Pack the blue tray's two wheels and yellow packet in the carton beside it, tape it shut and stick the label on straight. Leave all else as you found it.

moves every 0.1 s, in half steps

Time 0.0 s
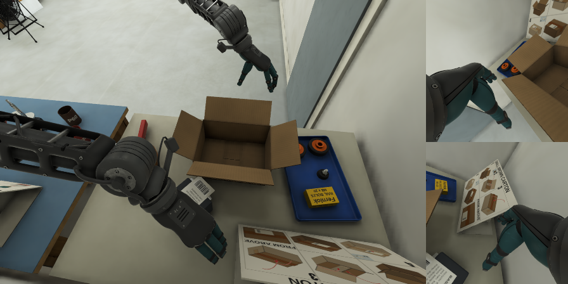C554 R490617278502600500580498440096t515488623i521606624m504606625r487607622e384540305 L534621401502600495407503535096t515512623i521394624m504394625r487393622e469570494

hold
R500494500 L500494500
R500480500e500482500 L500480500e500482500
R500464500e500464500 L500464500e500464500
R500452500e500454500 L501452499e500454500
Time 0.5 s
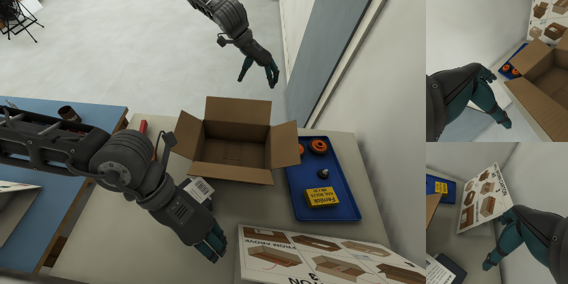C554 R490611278502600500580498440096t515488623i521606624m504606625r487607622e384536305 L534615401502600495407503535096t515512623i521394624m504394625r487393622e469566494

R500450500e499454499 L500450500e500456500
R500454500e499456499 L500454500e500458500
R500462500e501460499 L500464500e500458500
R500478500e504470501 L500478500e499464499
hold
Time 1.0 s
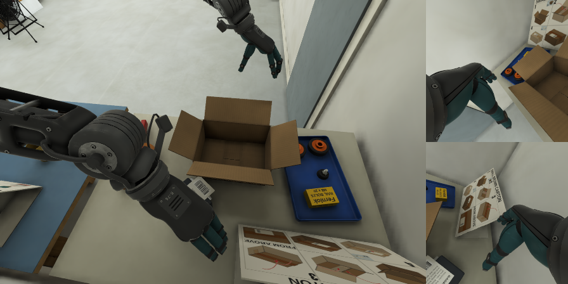C554 R490601278502600500580498440096t515488623i521606624m504606625r487607622e384525305 L534606401502600495407503535096t515512623i521394624m504394625r487393622e469555494

hold
hold
hold
hold
R494498525 L481498518
R488498551 L461500535
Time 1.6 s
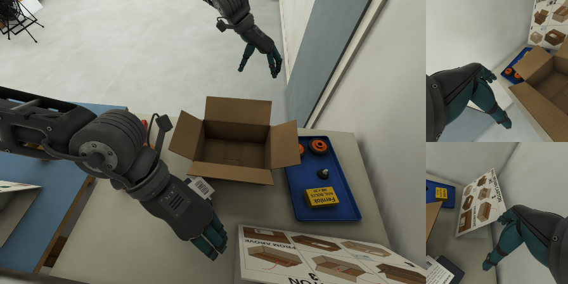C554 R490601280502600500580498440096t515488623i521606624m504606625r487607622e383525306 L533606401502600495407503535096t515512623i521394624m504394625r487393622e468555495

R480502577 L443502556
R479500587 L437500558
R477500594 L443500553
R477500597e469516552 L456502540
R479498596e471512550 L476500521
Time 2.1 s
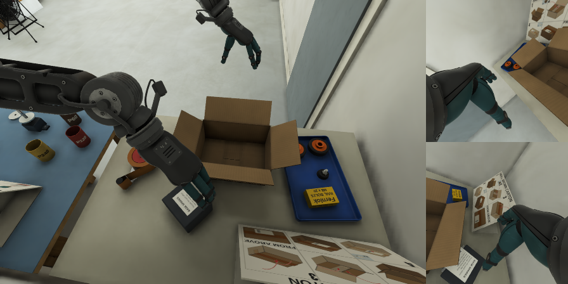C554 R484602303502600500580498440096t515488623i521606624m504606625r487607622e375530319 L518606415502600495407503535096t515512623i521394624m504394625r487393622e457554510

R479500590
R482500576
R486500558
R492500532
hold
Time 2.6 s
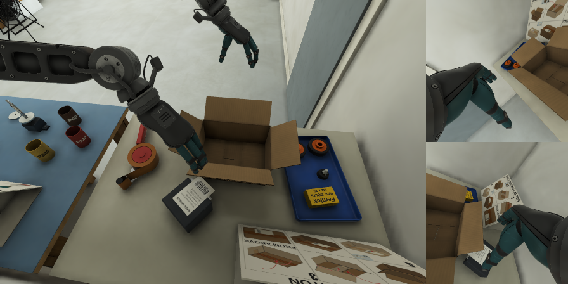C554 R480602320502600500580498440096t515488623i521606624m504606625r487607622e370533330 L517606416502600495406503535096t515512623i521394624m504394625r487393622e456554511

hold
hold
hold
B501500496
B504500489
B507500480
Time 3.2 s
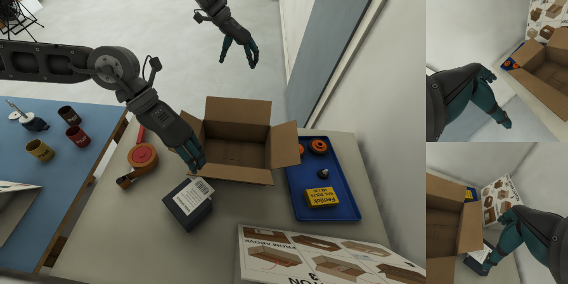C554 R479602319502600500579498439096t515488623i521606624m504606625r487607622e369532331 L517606414501600495407503537096t515512623i521394624m504394625r487393622e458554510

B510500472
B512500464
B515501456
B518502449
R502500501 B521502443
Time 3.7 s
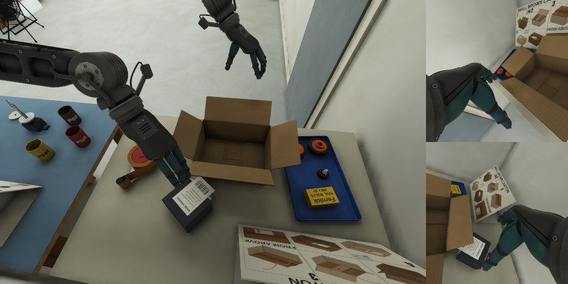C554 R471602312502600500570498429096t515488623i521606624m504606625r487607622e364532338 L522606400501600495413503549096t515512623i521394624m504394625r487393622e477554503

B523503437
B525506432
B527507427
B529508423
B530511420
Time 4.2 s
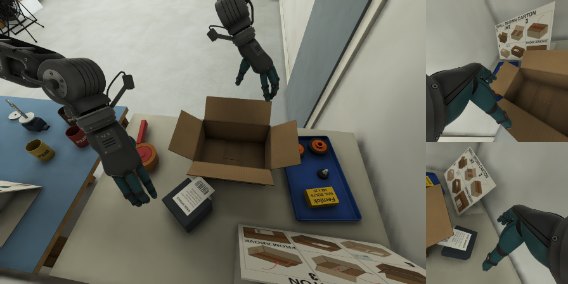C554 R455601302502600499549498413096t515488623i521606624m504606625r487607622e359532356 L527606375500600495428503570096t515512623i521394624m504394625r487393622e510554486

B530514418
B531516416
B530518415
B529520415
B527521416
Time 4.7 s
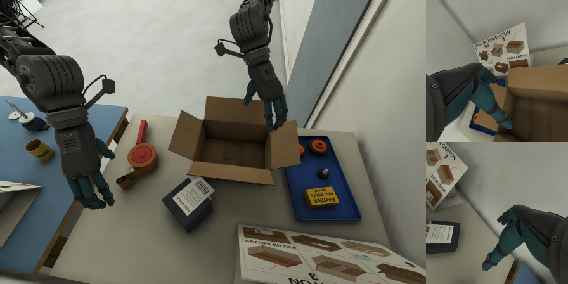C554 R437602302501600499520498402096t515488623i521606624m504606625r487607622e361532382 L528606349498600496453503588096t515512623i521394624m504394625r487393622e545554461

B525522417
B522522420
B520522423
B517522428
B515522433
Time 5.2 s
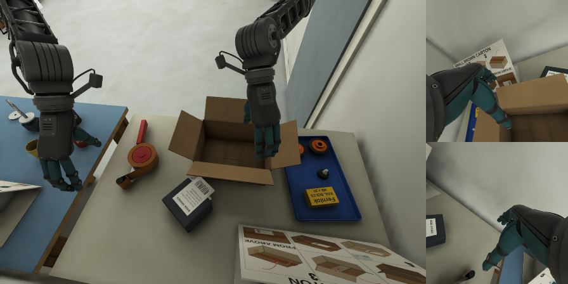C554 R421601312501600498491498400096t515488623i521606624m504606625r487607622e372532411 L522606330497600496481503598096t515512623i521394624m504394625r487393622e570554432

L500500502 B512520438
B510518444
B508516450
B506514458
B504511465
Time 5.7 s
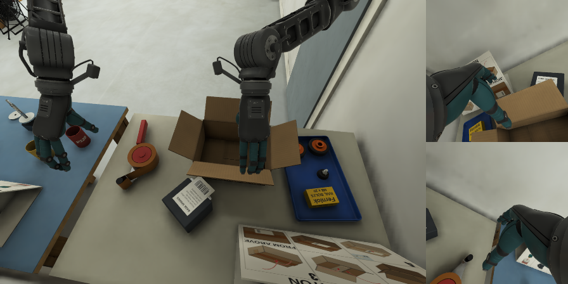C554 R413602324501600498472498404096t515488623i521606624m504606625r487607622e384532430 L515606322496600497501503600096t515512623i521394624m504394625r487393622e583554412

B503508473
B502506481
B501503490
hold
hold
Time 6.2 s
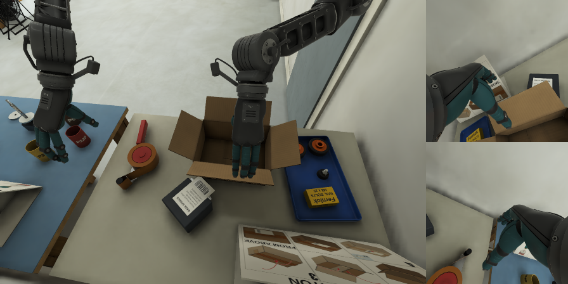C554 R410602328500600498466498406096t515488623i521606624m504606625r487607622e388533436 L512606320496600497507503600096t515512623i521394624m504394625r487393622e585554406

hold
hold
hold
E501500
E516503
E544508
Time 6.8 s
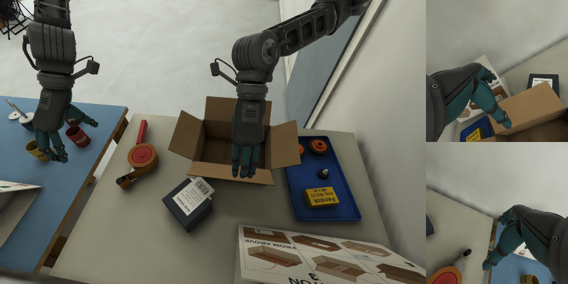C554 R410602328500600498466498406096t515488623i521606624m504606625r487607622e388533436 L512606320496600497507503600096t515512623i521394624m504394625r487393622e585554406

E575514
E592518
E588517
E562512
hold
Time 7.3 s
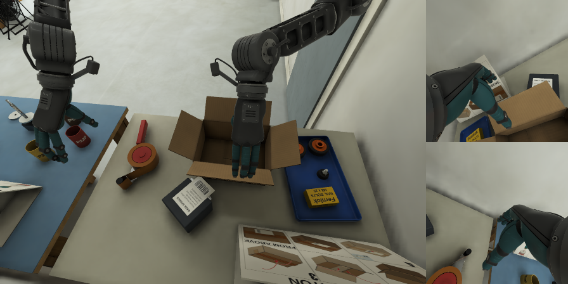C554 R410602328500600498466498406096t515488623i521606624m504606625r487607622e388533436 L512606320496600497507503600096t515512623i521394624m504394625r487393622e585554406

hold
hold
hold
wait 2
L526508498500498500500t500497501i500503501m500504500r500504500
L554518495t500493501i500508501m500501500r500506500
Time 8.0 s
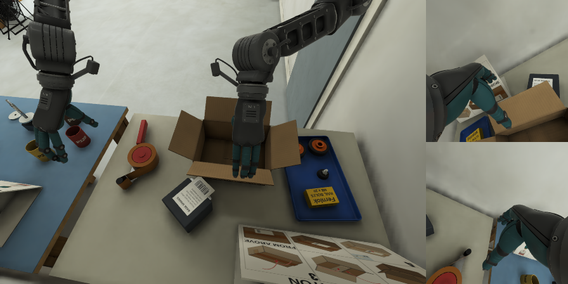C554 R410602328500600498466498406096t515488623i521606624m504606625r487607622e388533436 L512606320496600497507503600096t515512623i521394624m504394625r487393622e586553407

L580526493502496498500t500489503i500506502m500503501r500506500
L592528491502494498500t500495500i500502500m500505500r500504500
L600530491502494498500t500497500i500504500m500504500r500505500
L602530491502494498500i500501499m500504499r500505500e554468509
L602530491502494498500t500499500m500505500e552466507
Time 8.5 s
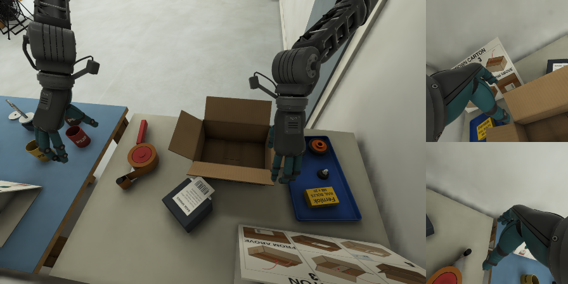C554 R410602328500600498466498406096t515488623i521606624m504606625r487607622e388533436 L538614318497600499502501600084t515502625i521407628m504400625r488403622e599547410

L602528489502494498500i500494498e546466507
L602530491502494498500i500495498e540468507
L602534491500494498500i500494498e536472506
L598540491500496500500t500485501i501500500m500504500
L596546491502496500500t500500499i500495499m500501500
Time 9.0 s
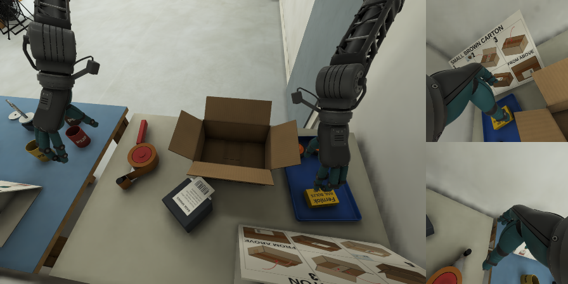C554 R410602328500600498466498406096t515488623i521606624m504606625r487607622e388533436 L565623316499600500497500600078t515498625i521405627m504406625r488405622e610539412

L590554489500496498500t500503499i500496498
L582562491500496498500i500495498m500498500
L564574495500496498500
L546578495
L524568500i500496498
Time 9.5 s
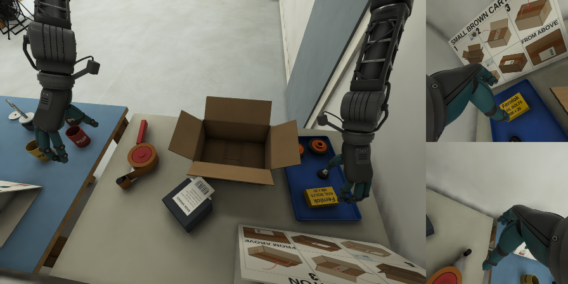C554 R410602328500600498466498406096t515488623i521606624m504606625r487607622e388533436 L584640314500600500494500600081t515501624i521405627m504405625r488405622e608540409

L510550498t500490501i500497499m500503500
L502526500t501475500i500505501m500507500
L500510500t500502500i500496498m500499500
L502500500m500497500
hold
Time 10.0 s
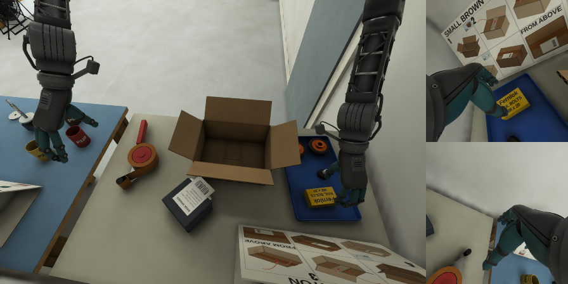C554 R410602328500600498466498406096t515488623i521606624m504606625r487607622e388533436 L586647314500600500494500600069t515491625i520408628m504407626r488405622e604543407

hold
Li501495498
L504500498500498506500i501494498
L510500496498496518500t500485501i500499500m500504500
L514514498498494526500t501470499i500508501m500509499
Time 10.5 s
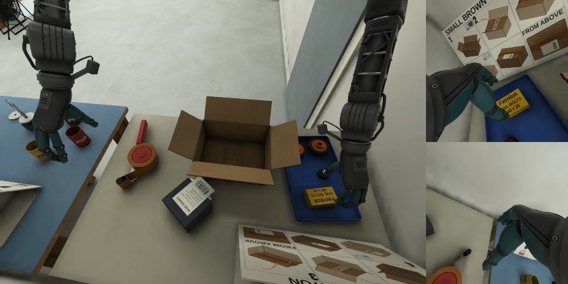C554 R410602328500600498466498406096t515488623i521606624m504606625r487607622e388533436 L586647314494600500492500600077t515498625i521405627m504406625r488405622e606542406

L508540504498492528500t502462496i499515502m500511499
L498560506498494522500t500514499i500496498m500495500
L490570504i500492497
L488564500t499528500
L486550500m500498500
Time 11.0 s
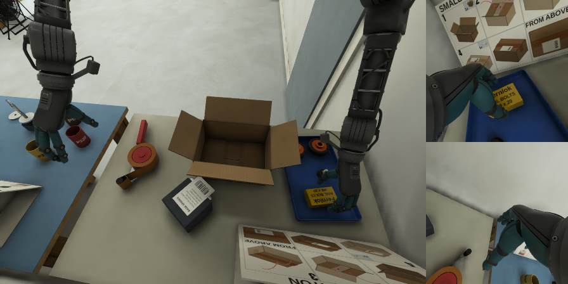C554 R410602328500600498466498406096t515488623i521606624m504606625r487607622e388533436 L585661314480598498488500599077t515498625i521406626m504405625r488405622e600545396

L494532500500500500500
hold
hold
hold
hold
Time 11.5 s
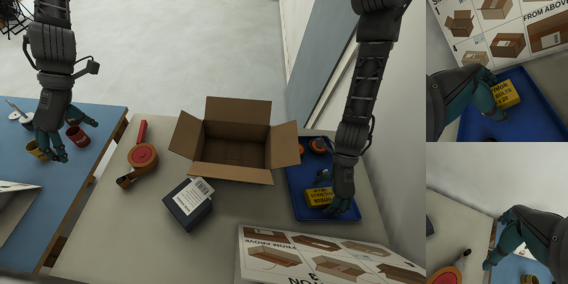C554 R410602328500600498466498406096t515488623i521606624m504606625r487607622e388533436 L585665314479598498488500599081t515501624i521405626m504405625r488405622e596546392

Lt500488500i500511500m500512500r500512500
hold
Lt500488500i500510500m500512500r500512500
Lt500489500i500511500m500511500r500511500
Li500510500m500505500r500505500
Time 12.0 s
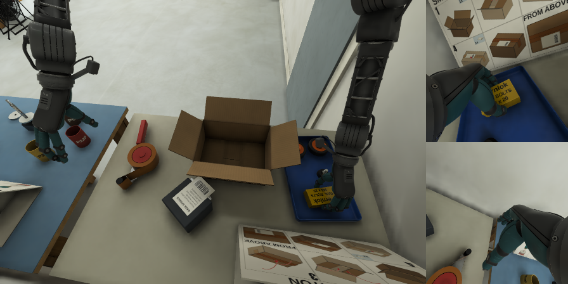C554 R410602328500600498466498406096t515488623i521606624m504606625r487607622e388533436 L585665314480598498488500599053t515487625i521419626m504420626r488420622e596546392

Lt500503500i500505500m500499500r500499500
Lt500497499i500500499m500501499r500501500
Lt500489499i500504499m500504499
Lt501481498i500507499m500506499
Li500508499r500503499
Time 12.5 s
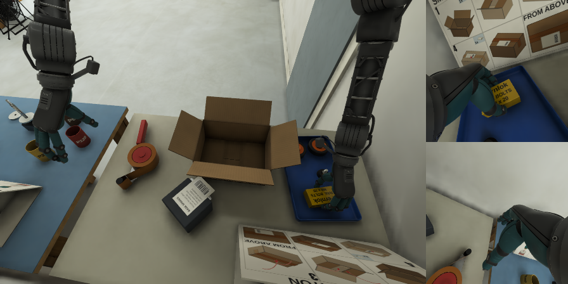C554 R410602328500600498466498406096t515488623i521606624m504606625r487607622e388533436 L585666314480598498488500599050t516486624i521421625m504421625r487421622e596546392

Lt500482497i500510499m500507499
hold
hold
L498478500
L496452498500498500500
L494426498
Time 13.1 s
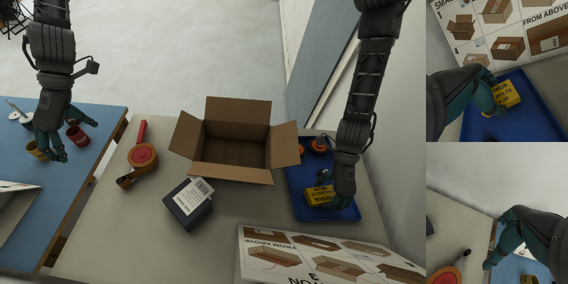C554 R410601328500600498466498406096t515488623i521606624m504606625r487607622e388533436 L584663314479598498488500599049t516486624i521422625m504422625r487422621e599545397

L486410494500498500500
L474402492498496500500e537478552
L464404490498494500500e527482544
L450408493498492502500
L440414495500492502500
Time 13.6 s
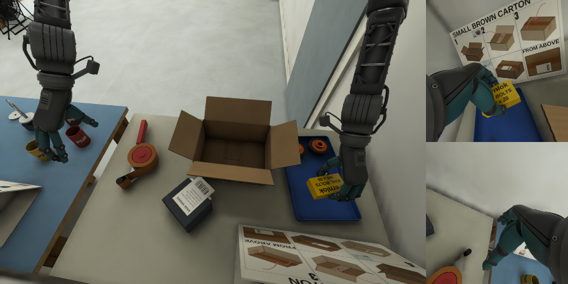C554 R410602328500600498466498406096t515488623i521606624m504606625r487607622e388533436 L576637313480598496483501599049t516486624i521422625m504422625r487422621e607541411

L432420501500490500500
L426428509498490500500
L420440523498490500500
L418448535500490500500
L419460547500490502500
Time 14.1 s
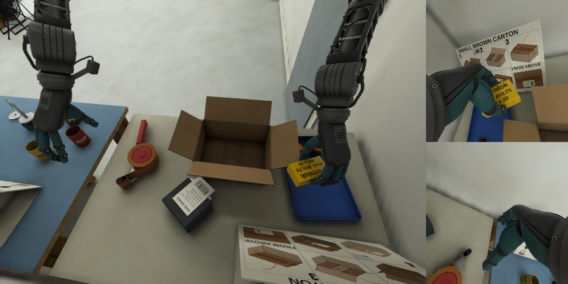C554 R410602328500600498466498406096t515488623i521606624m504606625r487607622e388533436 L559620315481598494475501597049t516486624i521422625m504422625r487422621e601545420

L421470557500490502500e465516544
L423478567500490500500e463514546
L425482569500492500500
L427490573502492500500
L429494575502492500500t499482498
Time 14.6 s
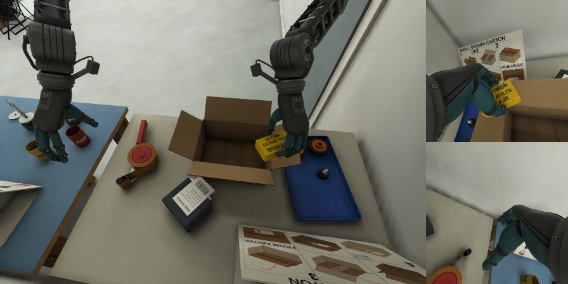C554 R410602328500600498466498406096t515488623i521606624m504606625r487607622e388533436 L536613334481598492466501594049t516486624i521422625m504422625r487422621e590548433

L435502571500494502500
L443512565500496502500
L461522545500496500500e472502526
L476528524
L492520508
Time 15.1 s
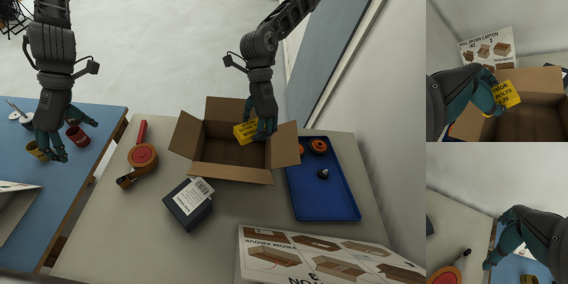C554 R410602328500600498466498406096t515488623i521606624m504606625r487607622e388533436 L523617347481598491461501592049t515486625i521422625m504422625r487422621e581549443

hold
hold
hold
L502520500502500500500
L502544500
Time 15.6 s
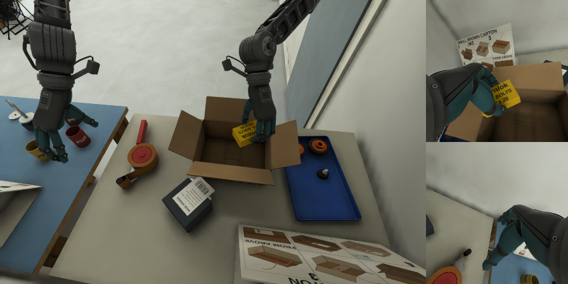C554 R410602328500600498466498406096t515488623i521606624m504606625r487607622e388533436 L523621348481598492461500592049t515486625i521422625m504422625r487422621e580550443

L500566500500502500500
L500580500
L502588500500502500500
L500588500e478514474
L500590500
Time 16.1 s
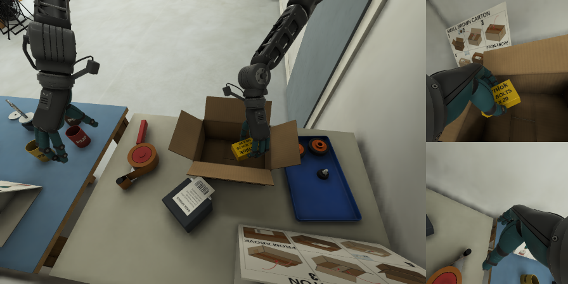C554 R410601328500600498466498406096t515488623i521606624m504606625r487607622e388533436 L523643348481598492463500593049t515486625i521422625m504422625r487422621e575553439

L500588500
L500584502
L500576500
L500558500
L500540500
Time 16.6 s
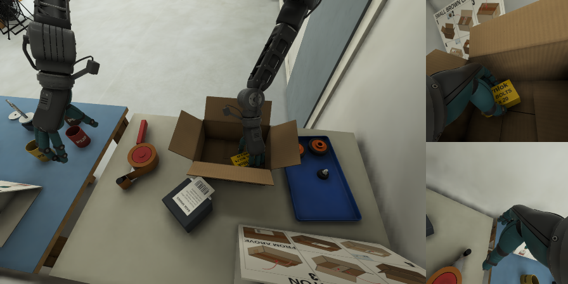C554 R410602328500600498466498406096t515488623i521606624m504606625r487607622e388532436 L523663348481598492463500593049t515486625i521422625m504422625r487422621e565557431

L502520500502500500500
hold
L502498500500500500500
hold
hold
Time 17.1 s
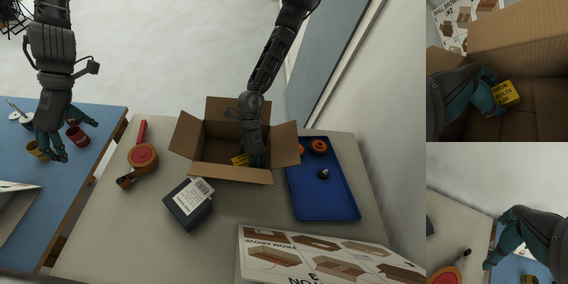C554 R410602328500600498466498406096t515488623i521606624m504606625r487607622e388532436 L523664348480598493463499593049t515486625i521422625m504422625r487422621e564557430

L500502500t500486498i500507499m501505499r500501500
Lt500495500i500502500m500502500
Lt500501500i500499500m500499500r500499500
Lt500503500i500497500m500497500r500497500
Lt500504500i500495500m500495500r500495500
L500496500t500515500i500483500m500484500r500484500
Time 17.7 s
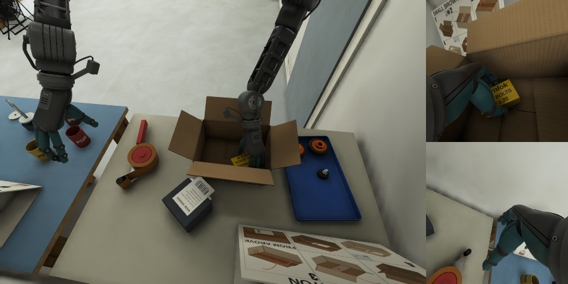C554 R410602328500600498466498406096t515488623i521606624m504606625r487607622e388532436 L523665348480598493463499593059t515491625i521417626m504417625r487417621e564557430

L500476500t500522498i500477499m500477500r500479500
L500448502r500484500e532490524
L502422508t500508499r500491500e544484535
L502406514502500500500t500502500r500496500e549478543
L502400524502498500500e545474547
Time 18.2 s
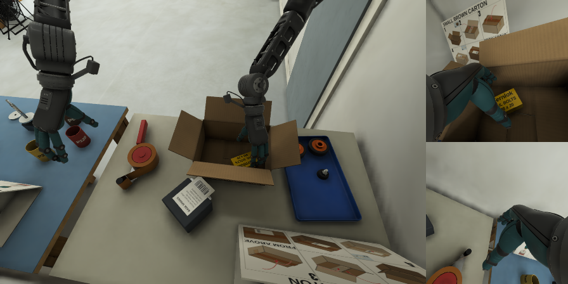C554 R410602328500600498466498406096t515488623i521606624m504606625r487607622e388533436 L524647350480598493463499593096t515511623i521396624m504396625r487396622e572554437

L504398532504498500500e543470549
L511402546506496498500e541464551
L515408556506496498500e539460554
L517420570506494498500e537454558
L521432580508492498500
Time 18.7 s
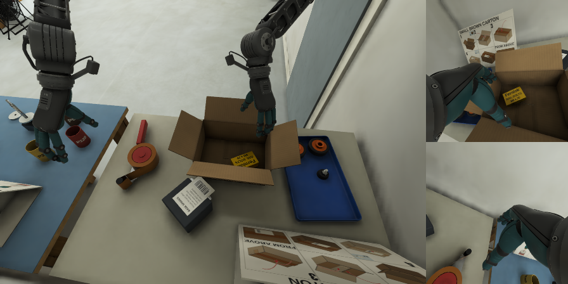C554 R410602328500600498466498406096t515488623i521606624m504606625r487607622e388533436 L527625363482598497459495591096t515511623i521396624m504396625r487396622e583544451

L529444586510492498500
L539454586512490498500
L557458573514488498500
L573464555514488498500e562436519
L588478517512488498500e570450493
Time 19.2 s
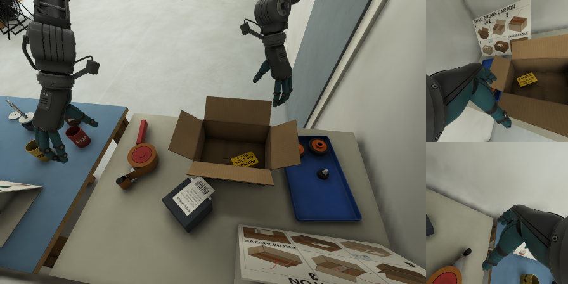C554 R410602328500600498466498406096t515488623i521606624m504606625r487607622e388532436 L539612383483598506451486586096t515511623i521396624m504396625r487396622e595528463

L598496483508488500500
L595516459500490500500
L589534453494492500500
L581552453490494500500
L575564455486494498500
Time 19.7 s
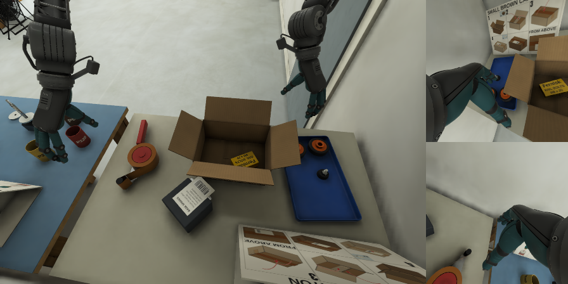C554 R410602328500600498466498406096t515488623i521606624m504606625r487607622e388533436 L566619373482598503443487581096t515511623i521396624m504396625r487396622e606522457

L565574459482494498500e484528490
L556582463480494500500e470538492
L542588469484496500500e456548493
L526588478488498498500e448554489
L510572484492498498500
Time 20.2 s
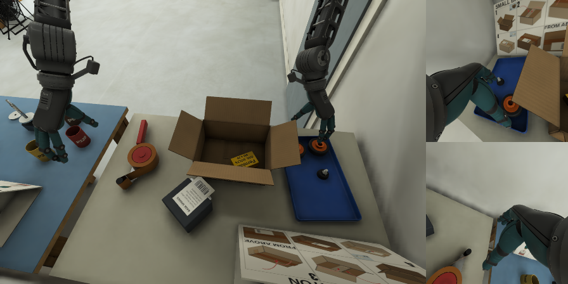C554 R410602328500600498466498406096t515488623i521606624m504606625r487607622e388532436 L577641365483598489440499580096t515511623i521396624m504396625r487396622e598533454

L500552490
L498526496
L500508500
L502500500
hold
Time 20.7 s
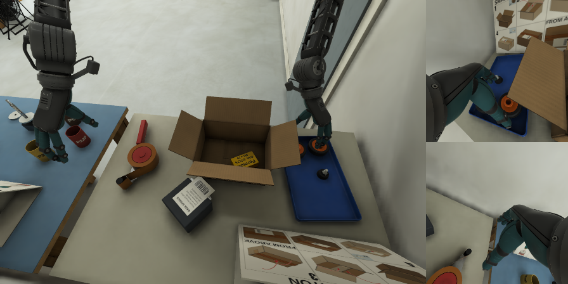C554 R410602328500600498466498406096t515488623i521606624m504606625r487607622e388532436 L577646364483598488440500580096t515511623i521396624m504396625r487396622e593538452

L498504500t500496501i500504501m500504500r500504500
L496524498
L494546496m500499500
L488562494t500493501i500505501m500501500
L488568492t500499500i500501500m500500499e452540471
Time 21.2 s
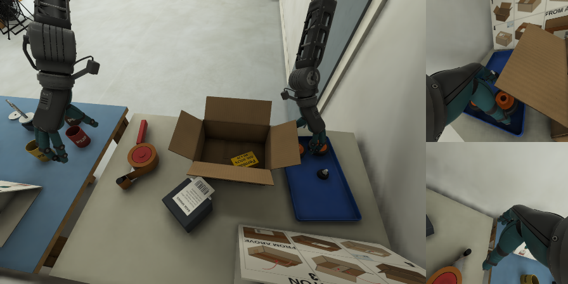C554 R410602328500600498466498406096t515488623i521606624m504606625r487607622e388532436 L575657363483598488440500580088t515504625i521402626m504398625r487399622e587543450

L490560492t500495501i500503501m500503500e458536471
L492546494t500503499i500498499e466526476
L496526498
hold
Li500499500
hold
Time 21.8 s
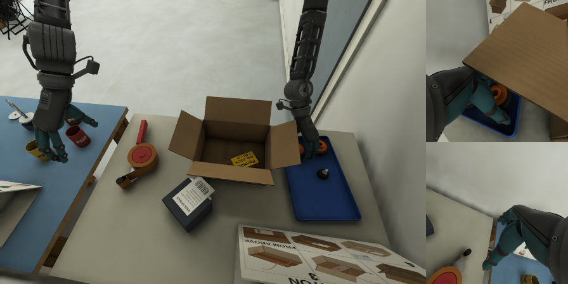C554 R410602328500600498466498406096t515488623i521606624m504606625r487607622e388533436 L574665362483598488440500580091t515506624i521400625m504400625r487399622e579549445

Lt500493500i500508500m500506500r500506500
Lt500487500i500513500m500512500r500512500
Lt500487500i500512500m500512500r500512500
Lt500498500i500501500m500500499r500506500
Lt500495501i500501501m500498500r500502500
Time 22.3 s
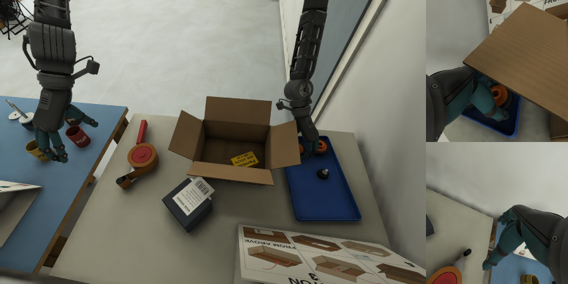C554 R410602328500600498466498406096t515488623i521606624m504606625r487607622e388533436 L574665362483598488440500580072t515497624i521410625m504409625r487412622e579549445

Lt500488501i500505501m500501500
Lt501484500i500509500m500503500
Lm500504500
Lt501485499i500512500m500506500r500502500
Li500513500r500503500
Lt500485499m500506500
L502496500t501484499
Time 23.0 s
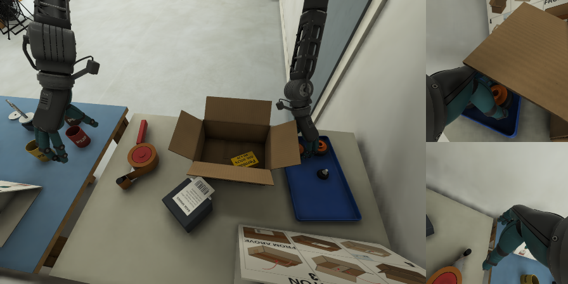C554 R410602328500600498466498406096t515488623i521606624m504606625r487607622e388533436 L574665362483598488440500580069t515494625i521410625m504410625r487414622e579549445

L510478496
L520456494
L534434500498502502500
L542420511498506504500e580440531
L544418533496508506500e581426539
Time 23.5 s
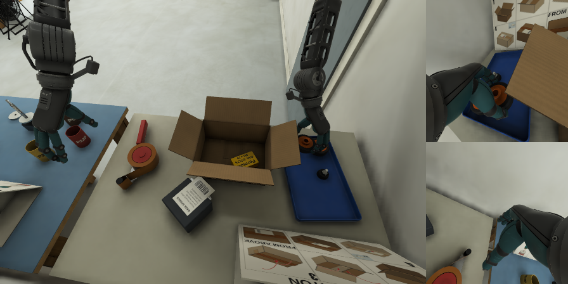C554 R410601328500600498466498406096t515488623i521606624m504606625r487607622e388533436 L579655362483598487441500580068t515494625i521411625m504410625r487415622e591541450

L539422554496510508500
L521428572496510508500
L501430574496512506500
L469434564496512506500
L443436549498510504500
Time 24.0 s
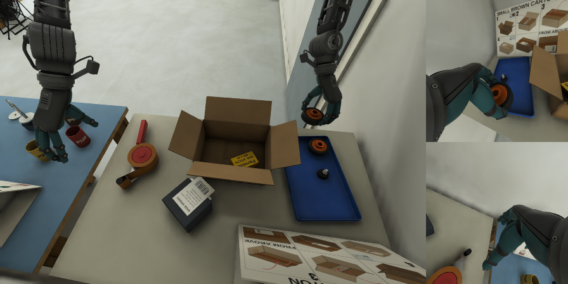C554 R410602328500600498466499406096t515488623i521606624m504606625r487607622e388532436 L584634377476596486449499586069t515494625i521411625m504410625r487415622e601520465

L420444527498508502500e494466530
L408454511500506500500e494488512
L402462495500506498500e490508502
L398470485500506498500e482526496
L398476475500504498500e472542492
